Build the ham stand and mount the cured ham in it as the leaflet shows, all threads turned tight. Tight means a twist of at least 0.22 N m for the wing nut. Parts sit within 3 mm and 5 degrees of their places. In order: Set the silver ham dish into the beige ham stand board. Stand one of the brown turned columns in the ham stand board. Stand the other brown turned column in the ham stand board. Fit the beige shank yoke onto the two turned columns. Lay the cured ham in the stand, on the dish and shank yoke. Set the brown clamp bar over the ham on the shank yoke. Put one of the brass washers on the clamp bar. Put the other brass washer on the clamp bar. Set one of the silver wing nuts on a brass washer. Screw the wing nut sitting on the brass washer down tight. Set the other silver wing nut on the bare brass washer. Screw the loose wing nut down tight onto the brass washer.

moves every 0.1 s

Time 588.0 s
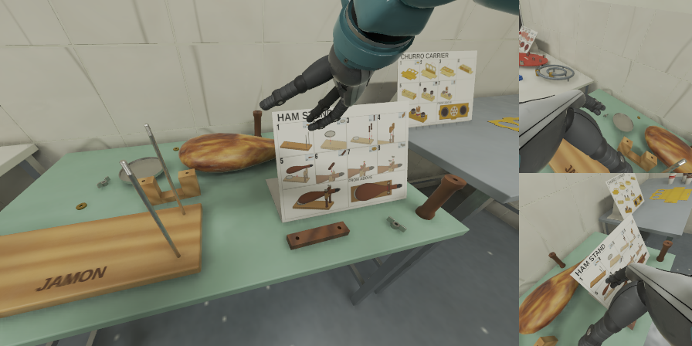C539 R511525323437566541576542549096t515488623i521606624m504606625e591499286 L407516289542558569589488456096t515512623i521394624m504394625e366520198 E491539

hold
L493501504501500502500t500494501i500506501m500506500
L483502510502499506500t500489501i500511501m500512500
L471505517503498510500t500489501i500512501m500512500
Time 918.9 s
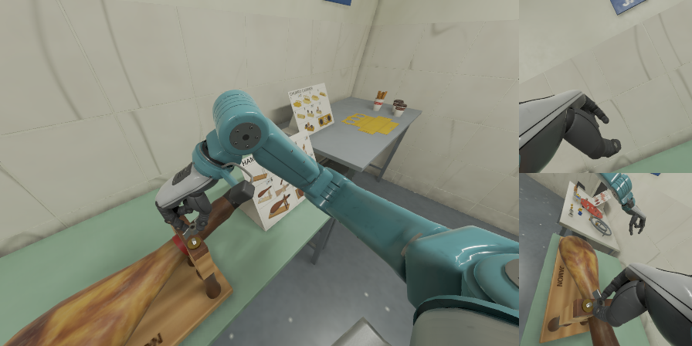C537 R464570301500600500400500492004t516533624i517559625m506545562e538569324 L355555292481577561567556451022t515479624i515427626m507456574e371535178 E472537

R498501494
R498500497500499500500
R499500499
hold
hold
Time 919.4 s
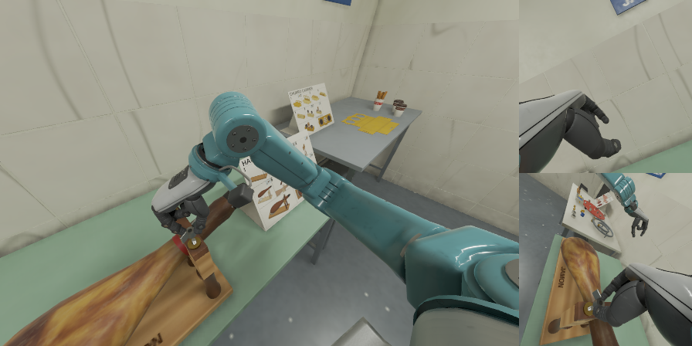C537 R464570300500600501401500490004t516533624i517559625m506545562e537569324 L355555292481577561567556451022t515479624i515427626m507456574e371535178 E472537

Re506492504
Re516478511
Re522467514
Re523462513
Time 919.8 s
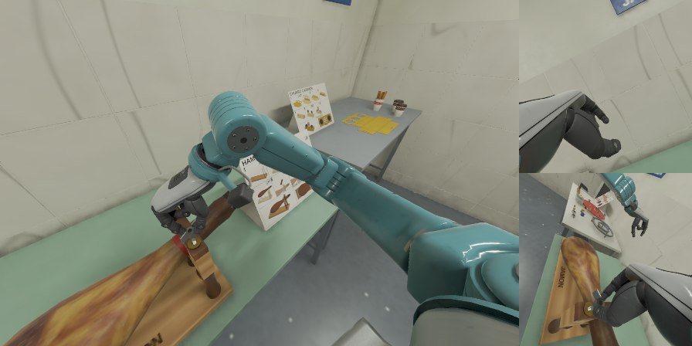C537 R464570300500600501400500490004t516533624i517559625m506545562e542561327 L355555292481577561567556451022t515479624i515427626m507456574e371535178 E472537

Re522461510
Re520461507
Re517461504
Re516462502
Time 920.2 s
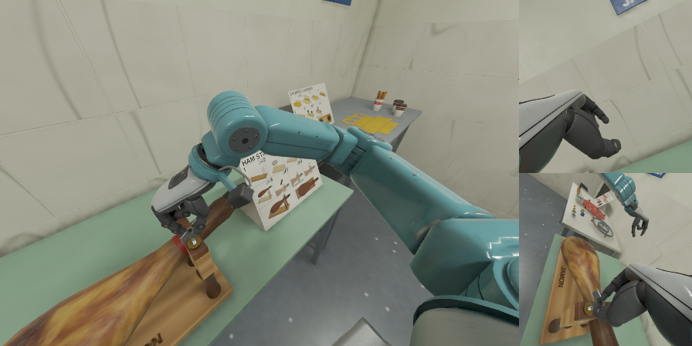C537 R464570300500600501400500490004t516533624i517559625m506545562e550545330 L355555292481577561567556451022t515479624i515427626m507456574e371535178 E472537

Re512461499
Re511460497
Re509461495
Re506463494
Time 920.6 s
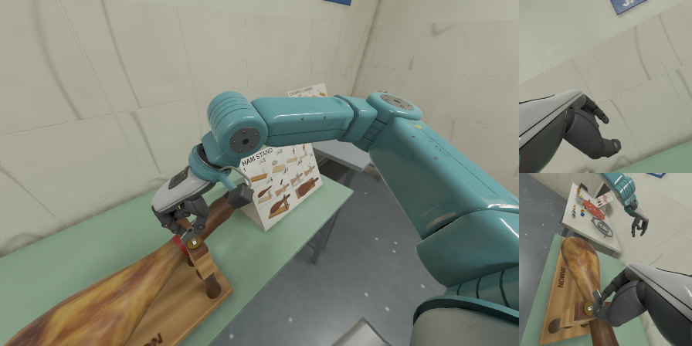C537 R464570300500600501401500490004t516533624i517559625m506545562e555528329 L354555292481577561567556451022t515479624i515427626m507456574e371535178 E472537

Re504474494
hold
hold
hold
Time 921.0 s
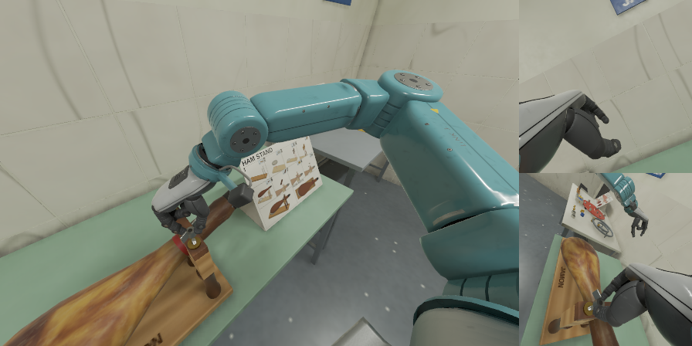C537 R464570300500600501400500490004t516533624i517559625m506545562e556522328 L355555292481577561567556451022t515479624i515427626m507456574e371535178 E472537

R500501500
R500503500
R500505501499500500500
R499506501
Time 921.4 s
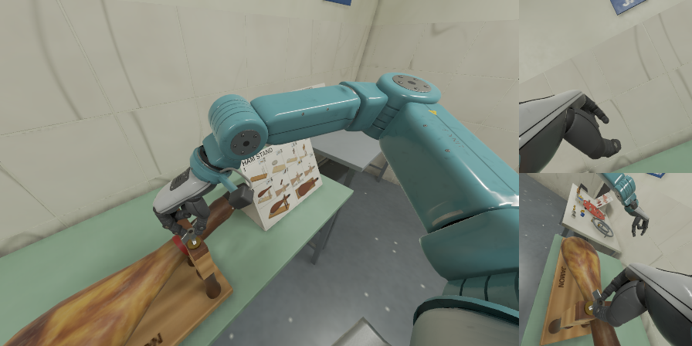C537 R464571300500600500400500490004t516533624i517559625m506545562e556522328 L355555292481577561567556451022t515479624i515427626m507456574e371535178 E472537

R499506501
R499506501
R500506501
R500505500
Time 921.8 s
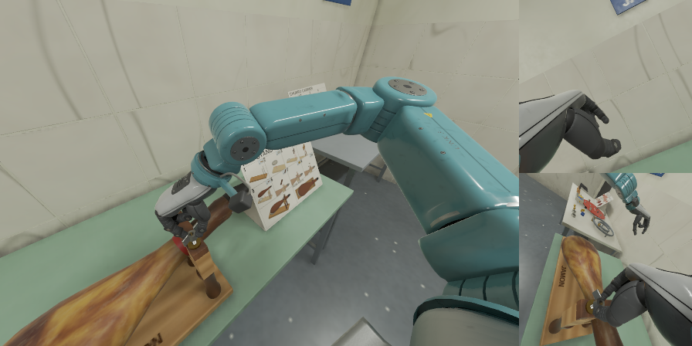C537 R464574300500600500400500490004t516533624i517559625m506545562e556524328 L355555292481577561567556451022t515479624i515427626m507456574e371535178 E472537

R500504500
R500504500
R500505500
R500505500
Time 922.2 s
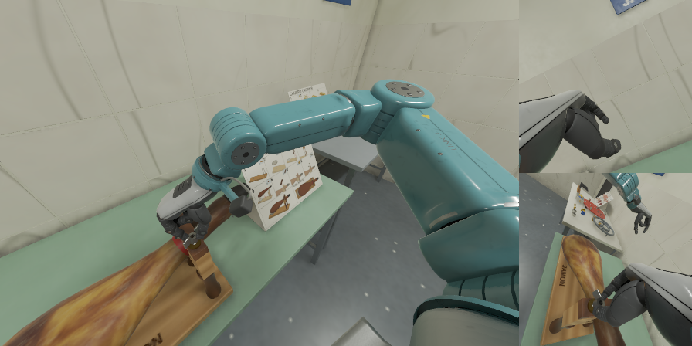C537 R463576300500600500400500490004t516533624i517559625m506545562e556525329 L355555292481577561567556451022t515479624i515427626m507456574e371535178 E472537

R500505500
hold
R500500500
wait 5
Rt501512496i501488495
Rt501505498i501494498
Rt500499500i500501500
R501500500
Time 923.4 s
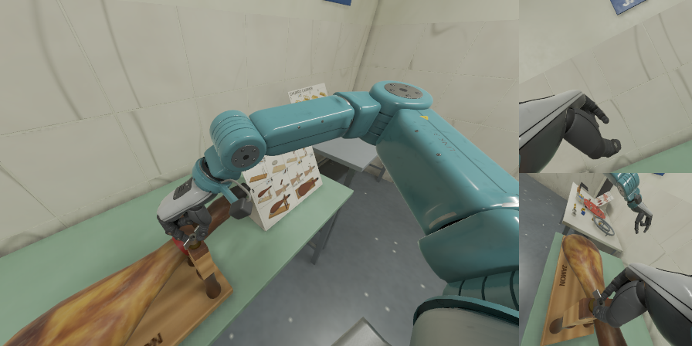C537 R463576300500600500400500490006t516531624i517560625m506545562e555526329 L355555292481577561567556451022t515479624i515427626m507456574e371535178 E472537

Rt500499500i500502500
Rt500498500i500502500
Rt500496500i500503500
Rt500490500i500511500m500499505
Rt500485500i499515500m500498507
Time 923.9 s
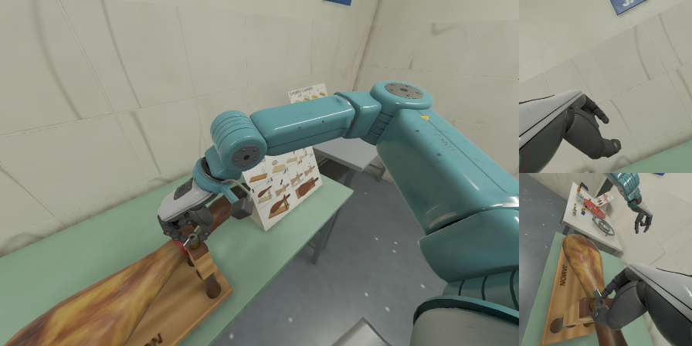C537 R464576300500600500400500490016t516525624i516568625m506544565e556525329 L355555292481577561567556451022t515479624i515427626m507456574e371535178 E472537

Rt500488500i499513500m500498508
Rm500500506
Rm500500505
hold
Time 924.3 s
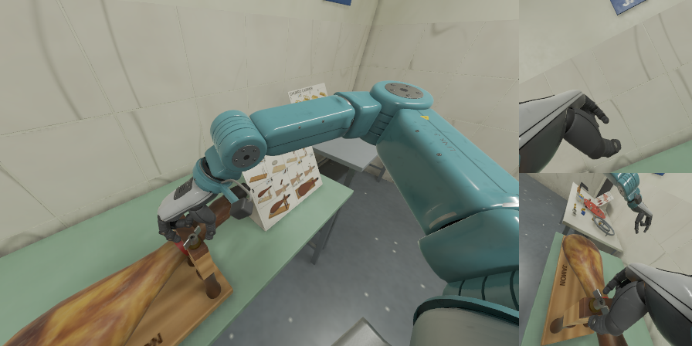C537 R464576300500600500400500490030t516515624i515578625m506543573e556525329 L355555292481577561567556451022t515479624i515427626m507456574e371535178 E472537

R501498509500499500500m500500502
R504495522500497500500
R516495526500496500500
R532498522500497500500
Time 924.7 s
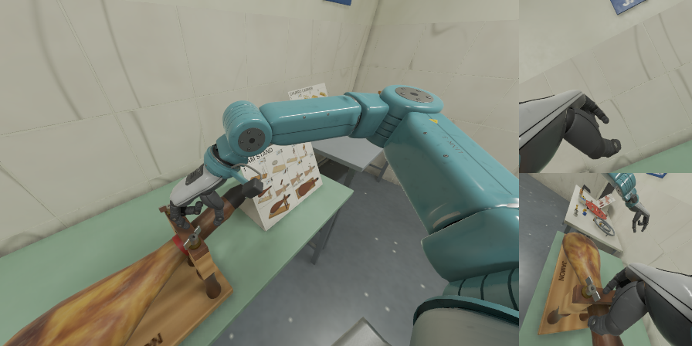C537 R468575308500600500401500486031t516515624i515578625m506543574e561527328 L355555292481577561567555451022t515479624i515427626m507456574e372535177 E472537

R536500508500497500500
R529500492500496500500
R513500476500496500500
R499500466500496500500e493493501
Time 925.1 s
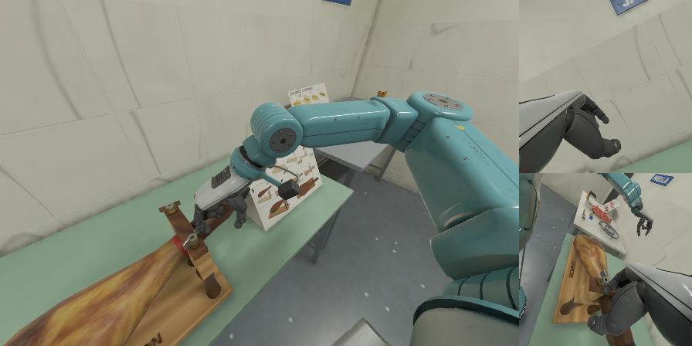C537 R478575303499600500402499481031t516515624i515578625m506543574e572529326 L354555292481577561567556451022t515479624i515427626m507456574e371535178 E472537

R486500469500497500500e478490504
R477501480500497499500e469493506
R474501497500496499500e469498505
R475500511499496500500e479502504
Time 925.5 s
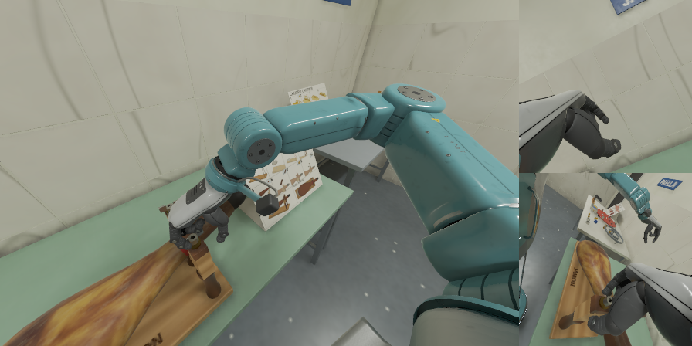C537 R469575298500600500403500476030t516515624i516576625m506543574e561527328 L354555292481577561567556451022t515479624i515427626m507456574e371535178 E472537

R485500522499497501500
R497500528500497501500i499503500
R512500525501497500500
R523501516500497500500
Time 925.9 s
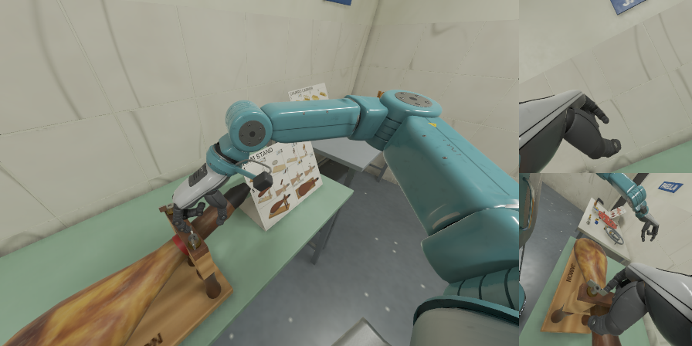C537 R468575306500600500404500472032t516515624i515581625m506543574e561529329 L355555292481577561567556451022t515479624i515427626m507456574e372535178 E472537

R526501500500496500500t499500501i499498500
R523501486500496500500
R511500477500496500500i500495500
R497500473500496499500i501495500e489492501
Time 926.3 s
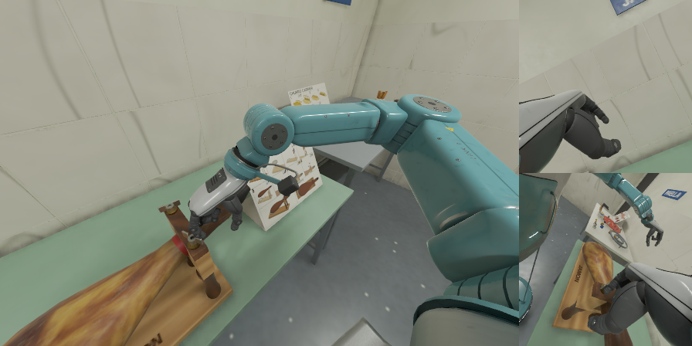C537 R476575301499600500406499466031t515515625i514578625m506543574e569531327 L354555292481577561567556451022t515479624i515427626m507456574e371535177 E472537

R483500480500496499500i502497500
R473500491500496500500
R473501506500497500500
R480501520500497500500i500503501
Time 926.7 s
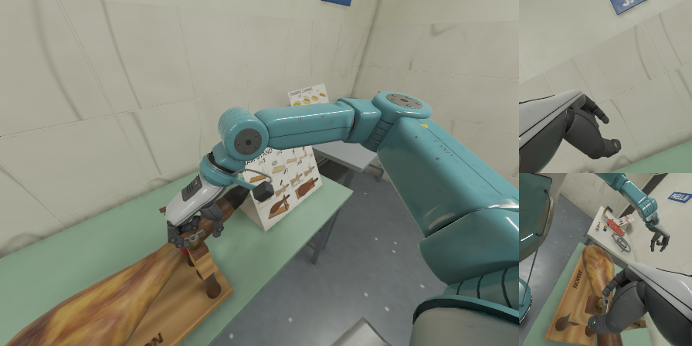C537 R467576300500600500408500461029t515515625i516574625m506543574e558530329 L354556293481577561567556451022t515479624i515427626m507456574e371535178 E472537

R494500527500496500500i500504501
R509500527500496500500i499504501
R520500518500497501500i499502500
R527501505500497500500i499499499
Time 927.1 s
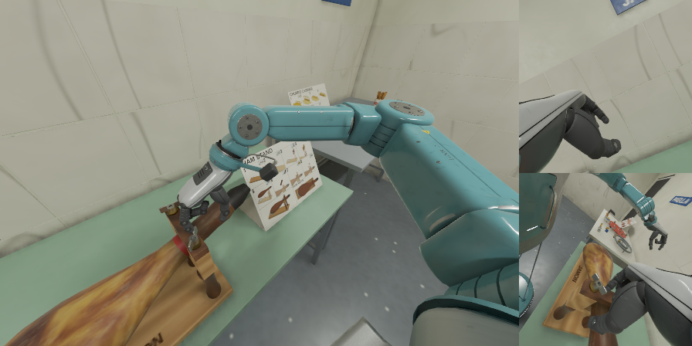C537 R469576309500600499410499457033t515515625i515582626m506543574e561533329 L354556293481577561567556451022t515479624i515427626m507456574e371535178 E472537

R523501490500497500500i500497499
R514500478500497500500i500495499e511497498
R500500474500496500500i501495500e494492500
R486500476500496499500e478493503
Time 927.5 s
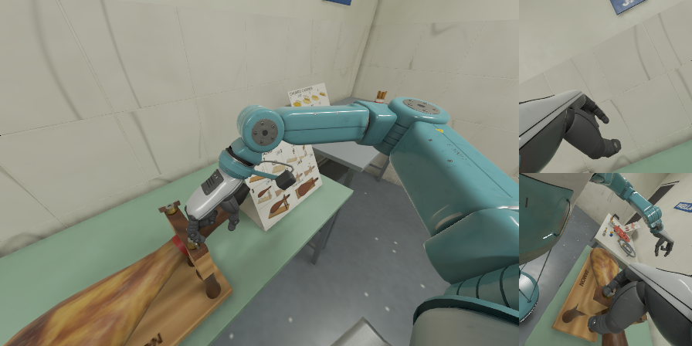C537 R474576301499600500412499452030t515515625i515576625m506543574e566532328 L354555292481577561567556451022t515479624i515427626m507456574e371535178 E472537

R476500488500496499500
R472501503500496500500i501502500
R478501517500496500500i500504500
R490501526500496500500i500504500
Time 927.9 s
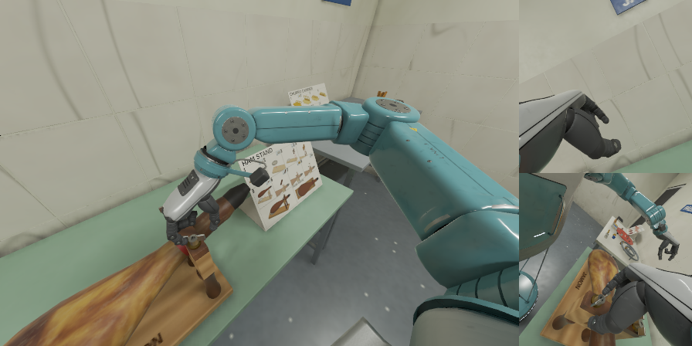C537 R466576302500600500415500448029t515515625i516575625m506543574e555532330 L354555292481577561567556451022t515479624i515427626m507456574e371535178 E472537

R505500527500497501500i499504500
R518500522500497501500
R525501508500497500500
R525500493500497500500i500497500e522498497
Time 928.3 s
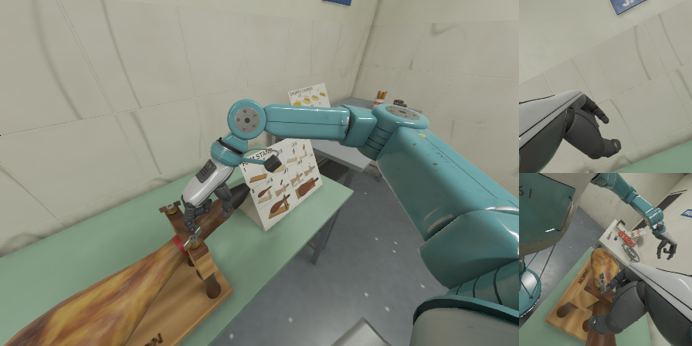C537 R471576310499600499418499443033t515515625i515582625m506543574e560535330 L354555292481577561567556451022t515479624i515427626m507456574e371535178 E472537

R516500480501496500500i500496500
R504500473500496499500i501495501
R489501476500496499500
R477501485500496500500
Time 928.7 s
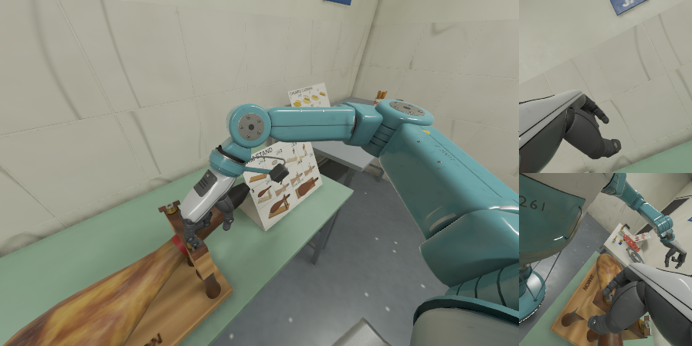C537 R472575300500600500421500439029t515515625i515575626m506543574e561533329 L355554292481577561567556451022t515479624i515427626m507456574e371535178 E472537

R473501499500496500500
R475500514500496500500i500504500
R487500524500497500500
R501500528500497500500i499504500
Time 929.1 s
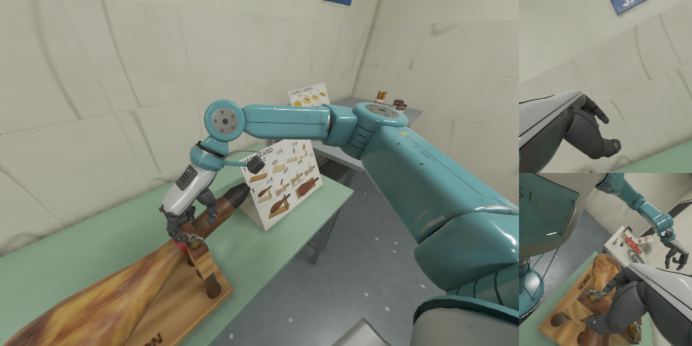C537 R465575306500600500424500434031t515515625i516579626m506543574e551535330 L355555292481577561567556451022t515479624i515427626m507456574e372535178 E472537

R515500522500497500500i499501499e513503500
R524501512500497500500e521501499
R525501497500497500500e523499498
R520500483500496500500i500495500
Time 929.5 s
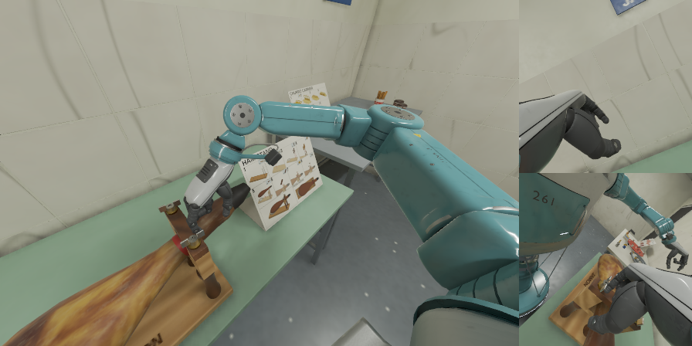C537 R472576310500600499427499432033t515515625i514582625m506543574e558536330 L355554292481577561567556451022t515479624i515427626m507456574e372535177 E472537

R507500475500496500500i501495500
R493501473500496500500i501497500
R481501483500496500500i501500500
R474500497500496500500
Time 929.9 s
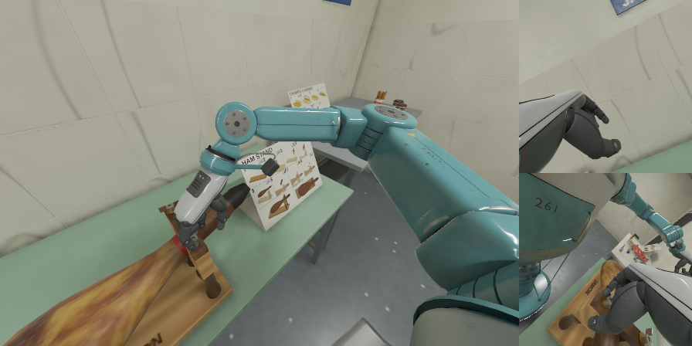C537 R469576301500600500432499427029t515515625i515574625m506543574e555535330 L355555292481577561567556451022t515479624i515427626m507456574e371535178 E472537

R480500502500496500500i500503501
R492500499500496500500i500504501
R499500497i500504501
Ri500503500
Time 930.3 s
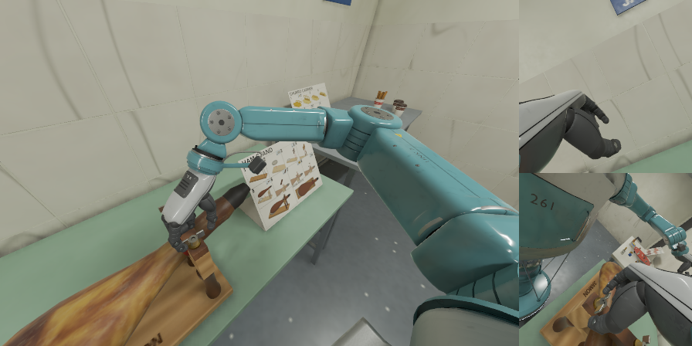C537 R466576301500600500435499424031t515515625i516578626m506543574e549536330 L355555292481577561567556451022t515479624i515427626m507456574e371535178 E472537

Ri499501500
hold
hold
R500500500500483500500t500505500i500496500
R500500500500465500500t500510500i500490500e470505498
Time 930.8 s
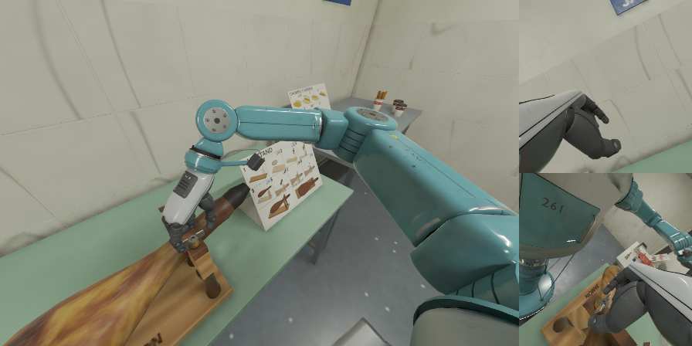C537 R466576300500600500448499415028t515517625i515577626m506543574e547537330 L354555292481577561567556451022t515479624i515427626m507456574e371535178 E472537

R499500500500458500500t500513500i500487500
R499500500500461500500t500512500i500486500
R498502499500475500500t501504499i501494499
R496504499t501515496i502484496m500500498
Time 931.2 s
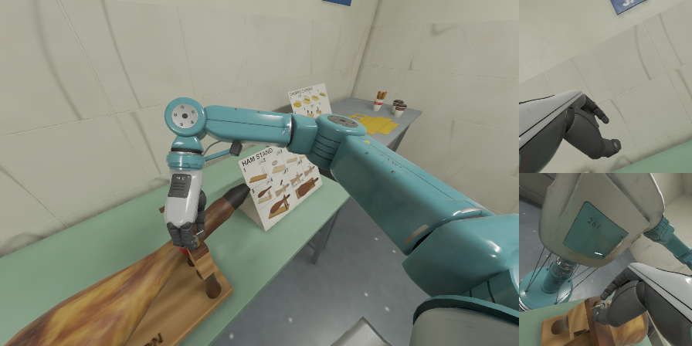C537 R465577300499600499490499400010t515529624i515563625m506543574e534539329 L354555292481577561567556451022t515479624i515427626m507456574e371535178 E472537

R495505499t502525491i504475490m500500497
R495505499t504532487i506469486m500500497
Rt504527489i505473487m500500497
Rt503524490i504477489m500500497
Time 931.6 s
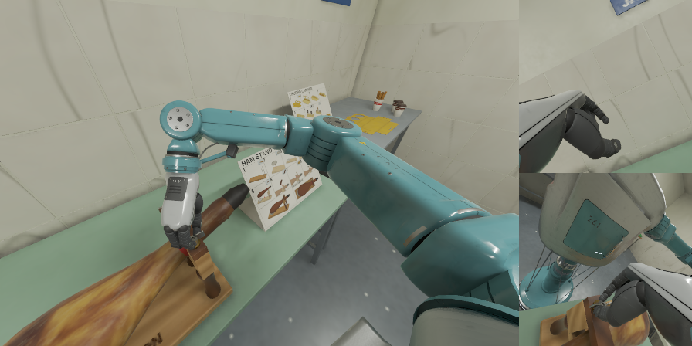C537 R464578300500600499491499400002t516534623i517558624m507543570e532540329 L354555292481577561567556451022t515479624i515427626m507456574e371535178 E472537

Rt502521492i503480491m500500497
R498503500501503500500t501517494i501484493m500500497
R498503500501517500500t500513496i500486495m500500497e516497504
R498503501500533500500t500511497i501489497m500500497
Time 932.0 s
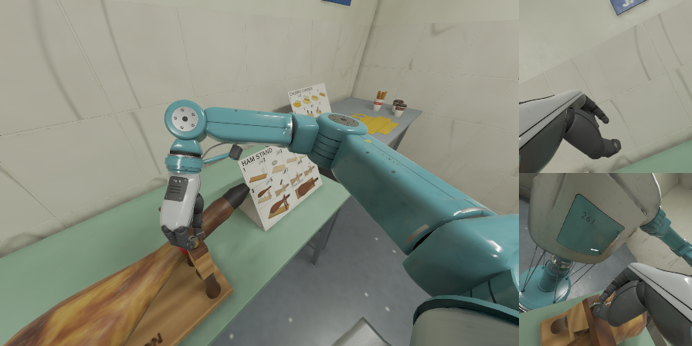C537 R464577300500600500475500403002t516534623i516558624m507544566e534539329 L354555292481577561567556451022t515479624i515427626m507456574e371535178 E472537

R498503502500542500500t500509497i501492497m500500497
R498503502500544500500t500507498i501493498e537491503
R498503502500545500500t501505499i501495498m500501498
R498503502500545501500i501494498
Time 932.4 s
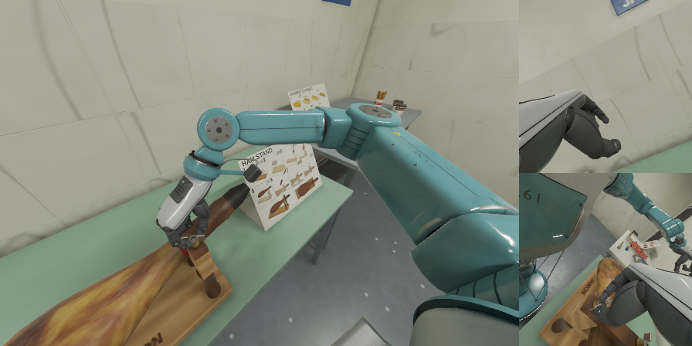C537 R464578300501600500429501430004t514533623i516560625m507544564e548535331 L354555292481577561567556451022t515479624i515427626m507456574e371535178 E472537

R499502503499543501500t503508498i501492498m500501499e523480497
R499502503499541501500t505510497i501491497
R500501501499536501500t505511497i501489496
R501501501500531501500t506511497
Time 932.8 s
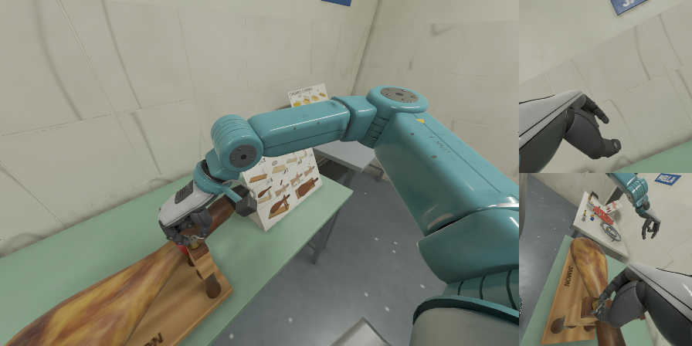C537 R463578300500600500402500479005t512533623i517560625m507545563e555527329 L354555292481577561567556451022t515479624i515427626m507456574e371535178 E472537

R501501501500526500500
R500501501500523500500t508512497i501489497
R501501502500522500500t509513496i501488496
R501501502500522500500t510513496i501488496e493490498
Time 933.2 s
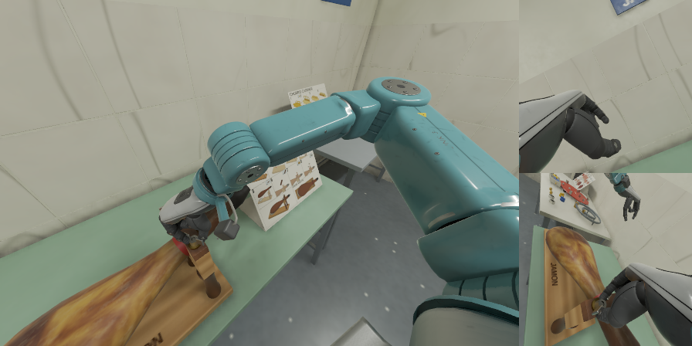C537 R463578300500600500401500516004t510533623i517560625m507545563e554524329 L354555292481577561567556451022t515479624i515427626m507456574e371535178 E472537

R501501502500522500500t511512497
R501501502500523500500i501489497
R501501502500523500500t512511497i500490497
R501501501500523500500
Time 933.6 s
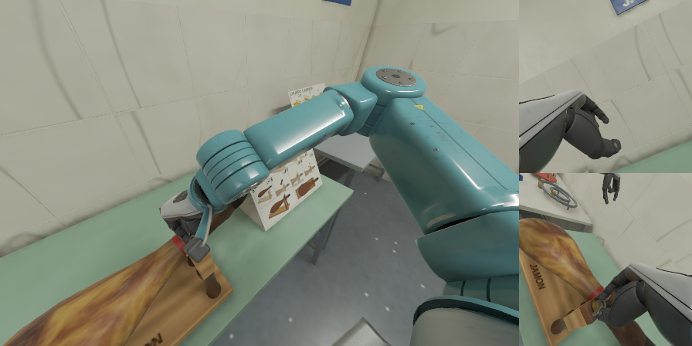C537 R463578300500600500410500544004t509533623i517559625m507545563e549520328 L355555292481577561567556451022t515479624i515427626m507456574e371535178 E472537

R501501501500522500500t511510498i499491497
R502501501500522500500t507508499i500492498
R502501502500523499500t508507499i500493498
R502501502500524499500i500494498
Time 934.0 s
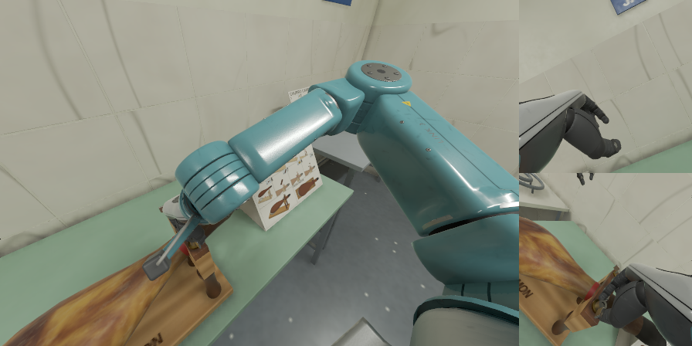C537 R463578300499600499427500568004t505533623i518559625m507545563e542518327 L355555292481577561567556451022t515479624i515427626m507456574e372535178 E472537

R503501502500524499500t510505500i499495499e478490493
R503501502500523499500t511503501i498497499m500500502
R503501502501523499500t511502501i498498499m500499503
R504501502501522499500t512502501m500499504
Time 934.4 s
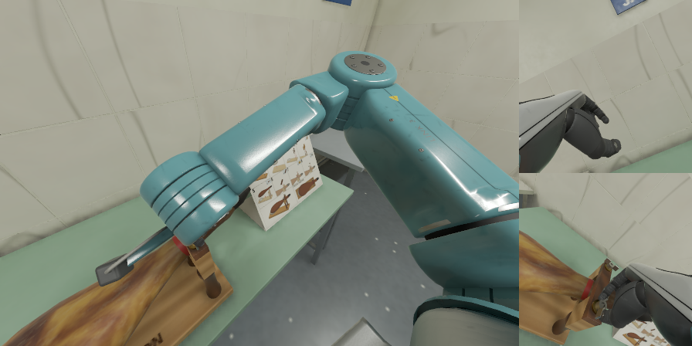C537 R463577300499600500450500586004t502533623i518559625m507544565e534515324 L355555292481577561567555451022t515479624i515427626m507456574e372535178 E472537

R504501501500515499500i498499500m500499504
R504501502500508499500t513501501m500500504
Rm500500504
Rt514501502i497500500
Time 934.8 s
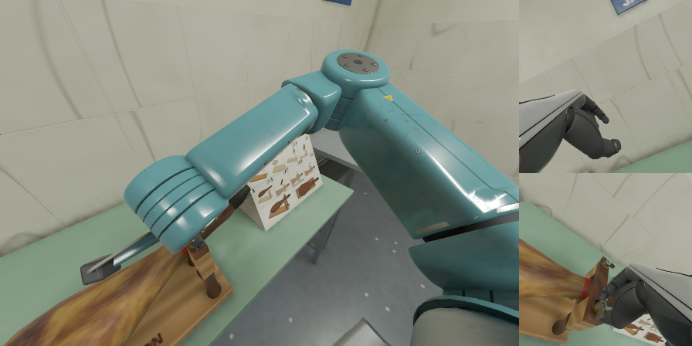C537 R463577300499600500456500590003t501533622i519558625m507544570e530515323 L355555292481577561567556451022t515479624i515427626m507456574e372535178 E472537

Rt514501502m500500502
R501500500500500500500m500500502
hold
Ri498500500
